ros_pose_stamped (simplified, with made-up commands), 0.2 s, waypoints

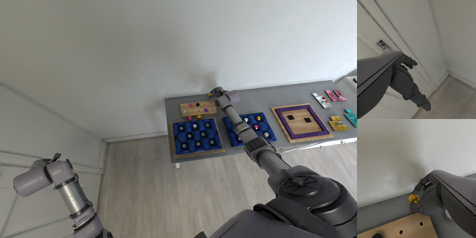R 584 -542 57, 46 37 -81, 53 -84 -8, 12, tips 14 28 124, 22 65 125, 5 44 68, -11 40 60, -27 38 55. L 576 428 169, 15 -3 -99, -71 -70 -9, 96, tips 15 12 123, 26 -105 124, 5 -106 125, -16 -106 122, -40 -102 103. Base. Camera 214 -33 802, 39 -24 -89, -52 -85 0
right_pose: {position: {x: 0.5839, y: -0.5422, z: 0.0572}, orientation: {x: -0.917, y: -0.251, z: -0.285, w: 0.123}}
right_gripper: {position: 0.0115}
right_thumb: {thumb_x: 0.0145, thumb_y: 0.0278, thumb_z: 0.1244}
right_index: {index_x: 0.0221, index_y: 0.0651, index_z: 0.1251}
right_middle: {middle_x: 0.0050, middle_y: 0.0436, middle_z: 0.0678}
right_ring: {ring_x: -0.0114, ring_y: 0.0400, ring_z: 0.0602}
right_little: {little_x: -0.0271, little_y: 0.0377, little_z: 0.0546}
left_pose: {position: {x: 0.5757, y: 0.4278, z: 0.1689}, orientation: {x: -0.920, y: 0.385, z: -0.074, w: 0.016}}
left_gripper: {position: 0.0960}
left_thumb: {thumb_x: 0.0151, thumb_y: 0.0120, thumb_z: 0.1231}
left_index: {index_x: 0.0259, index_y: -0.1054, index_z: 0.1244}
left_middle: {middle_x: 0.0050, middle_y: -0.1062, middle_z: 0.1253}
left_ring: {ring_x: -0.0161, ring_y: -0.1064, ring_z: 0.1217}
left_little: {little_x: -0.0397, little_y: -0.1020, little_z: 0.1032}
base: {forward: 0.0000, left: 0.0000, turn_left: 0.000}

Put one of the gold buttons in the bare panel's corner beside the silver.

right_pose: {position: {x: 0.5508, y: -0.5172, z: 0.0702}, orientation: {x: -0.913, y: -0.267, z: -0.283, w: 0.128}}
right_gripper: {position: 0.0000}
right_thumb: {thumb_x: 0.0157, thumb_y: 0.0345, thumb_z: 0.1230}
right_index: {index_x: 0.0211, index_y: 0.0586, index_z: 0.1233}
right_middle: {middle_x: 0.0050, middle_y: 0.0436, middle_z: 0.0648}
right_ring: {ring_x: -0.0114, ring_y: 0.0402, ring_z: 0.0586}
right_little: {little_x: -0.0271, little_y: 0.0386, little_z: 0.0526}
left_pose: {position: {x: 0.5746, y: 0.4282, z: 0.1685}, orientation: {x: -0.920, y: 0.385, z: -0.073, w: 0.016}}
left_thumb: {thumb_x: 0.0150, thumb_y: 0.0119, thumb_z: 0.1231}
